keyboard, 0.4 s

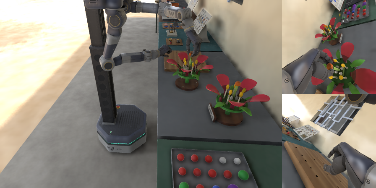R 218 584 1375, 63 64 44, 51 -77 40, 15, tips 15 26 125, 15 68 125, 7 43 74, -10 40 66, -22 39 59. L 307 450 1054, -4 100 0, -60 -3 80, 18, tips 15 -31 124, 24 -62 126, 6 -65 126, -10 -41 59, -22 -40 54. Base. Camera 1519, -1 58 81, 100 2 0

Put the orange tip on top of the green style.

L> d1 f5 s1 i1 j2 x15
